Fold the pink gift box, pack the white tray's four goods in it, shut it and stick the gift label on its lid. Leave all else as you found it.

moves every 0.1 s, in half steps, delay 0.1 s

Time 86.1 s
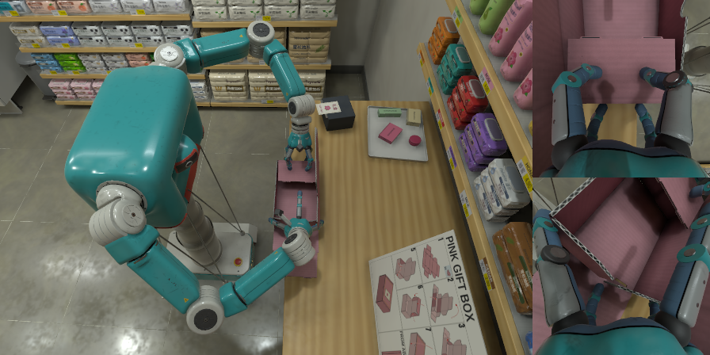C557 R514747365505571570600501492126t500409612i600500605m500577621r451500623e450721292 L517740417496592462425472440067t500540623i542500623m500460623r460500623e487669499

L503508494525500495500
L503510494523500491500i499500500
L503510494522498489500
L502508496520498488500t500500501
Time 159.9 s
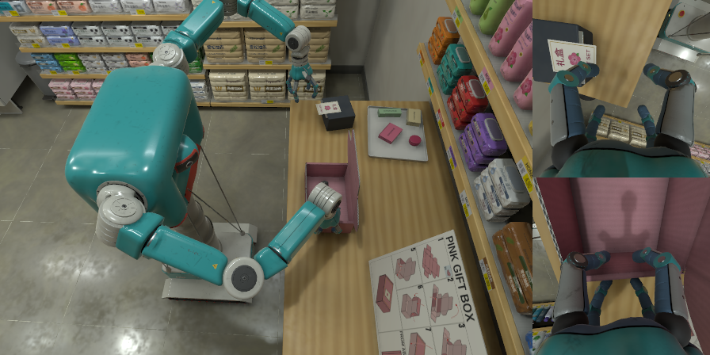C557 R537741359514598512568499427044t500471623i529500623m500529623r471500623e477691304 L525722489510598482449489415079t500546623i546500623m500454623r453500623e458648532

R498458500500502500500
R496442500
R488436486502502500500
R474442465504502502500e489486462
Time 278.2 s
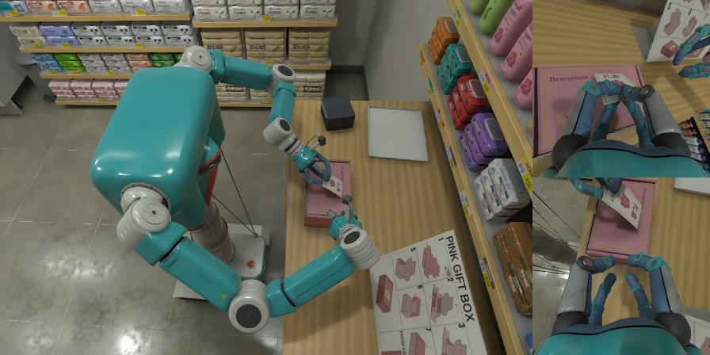C557 R542718352496573569574549453024t500481623i520500624m500519623r481500623e481702290 L536720388569556454523423441000t500506622i510500620m500494623r490500620e503701485

Lm502506497r502502499
L498496500m502506497r502502499
R498496502e502508500 Lm502506497r502502499e504504499
Re504512500 Lm502506497r502502499e506508497
R498494500e506516499 L498496500m502505497r502502499e508512497
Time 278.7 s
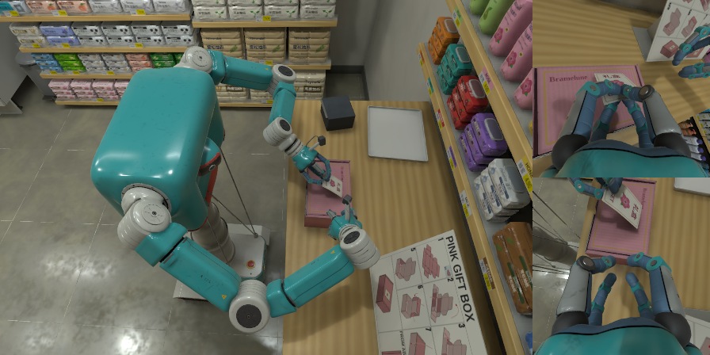C557 R542719352495573569574549453024t500481623i520500624m500519623r481500623e481703290 L536720388569556454523423441000t500506622i510500620m500494623r490500620e504702484

Re508516497 Lm502505497r502502499e511514495
Re508520497 Lm502505497r502502499e511516495
Re510520499 Lm502505497r502502499e511518495
Re510522499 Lm502505497r502502499e513518494
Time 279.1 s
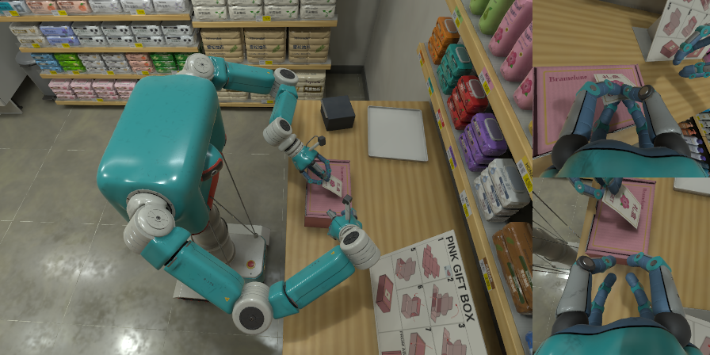C557 R542718352496573569574549453024t500481623i520500624m500519623r481500623e483707290 L536720388569556454523423441000t500506622i510500620m500494622r490500620e506706483

R498496502e510520497 Lm502505498r502502499e513518494
Re508520499 Lm502505498r502502499e511516493
R496496500e508516499 Lm502505498r502502499e509514495
R496498500e506514499 L498498500m502505497r502502499e506512497
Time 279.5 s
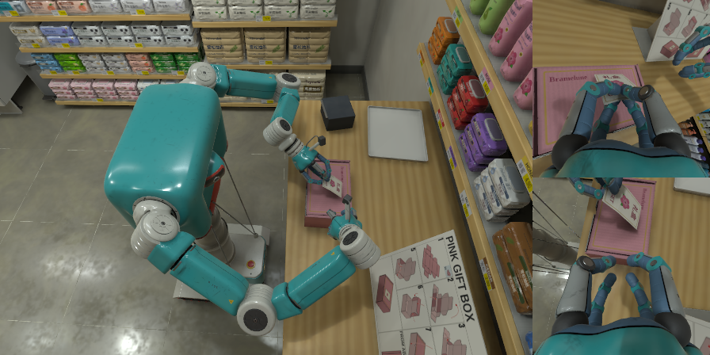C557 R542718352496573569574548453024t500481623i520500624m500519623r481500623e485711290 L536720388569556454523423441000t500506622i510500620m500494623r490500620e509709482

R498500500e504510500 Lm502505497r502502499e504510497
Re504506500 L498498502m502505497r502502499
Lm502505498r502502499
Lm502505498r502502499
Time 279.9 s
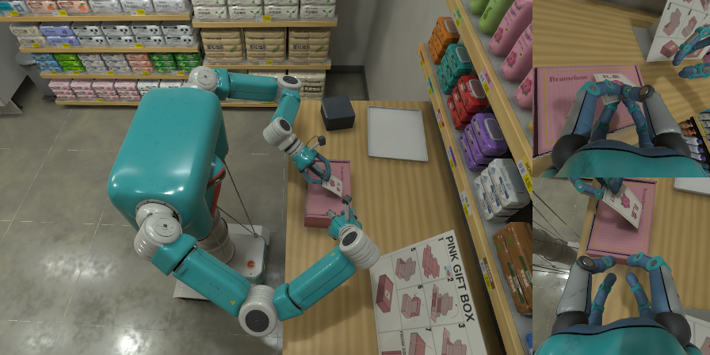C557 R542718352496573569574548453024t500481623i520500624m500519623r481500623e486713289 L536720388569556454523423441000t500506622i510500620m500494623r490500620e509711482

Lm502505498r502502499
Lm502505497r502502499
Lm502505497r502502499
R501498510500496500500 L498506500m502505497r502502499
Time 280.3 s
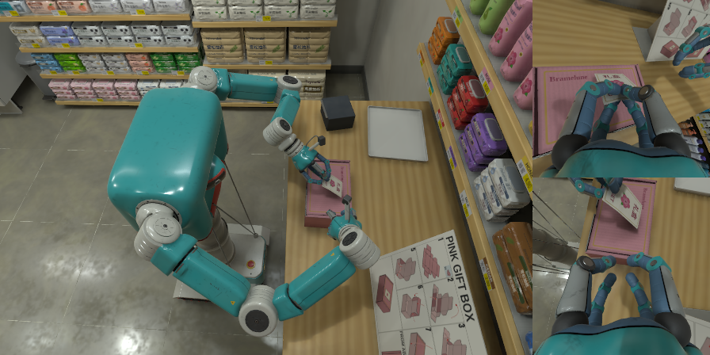C557 R542718352496573569574548453024t500481623i520500624m500519623r481500623e486713289 L536720388569556454523423441000t500506622i510500620m500494623r490500620e509711482

R508498533498484500500 L500522502m502505497r502502499
R514500552498478500500 L500536504m502505498r502502499
R515504558498478500500 L498536504m502505498r502502499
R513508558498480498500 L492530501m502505498r502502499
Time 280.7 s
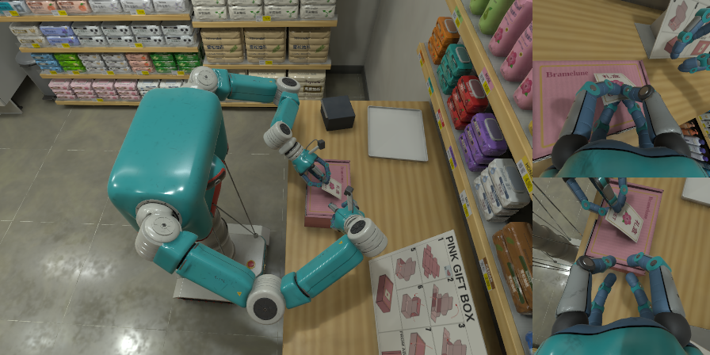C557 R545719362486573566580548464024t500481623i520500624m500519623r481500623e492709299 L536727389569556454523423441000t500506622i510500620m500494623r490500620e507715483

R509508558498486498500 L486522500m502505497r502502499
R507510559498492500500 L486516502m502505497r502502499
R506516561 Lm502505497r502502499
R506524561 L496500500m502505498r502502499
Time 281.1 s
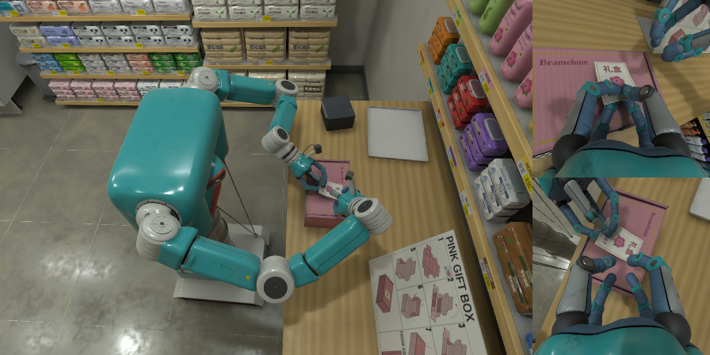C557 R547723375481574564582548469024t500481623i520500624m500519623r481500623e496707309 L534731389569556454523423441000t500506622i510500620m500494623r490500620e506718484

R505528559 Lm502505498r502502499
R504532549 Lm502505498r502502499
R500530532 Lt501495497m502505497r502502499
R498530518 Lt501495497m502505497r502502499
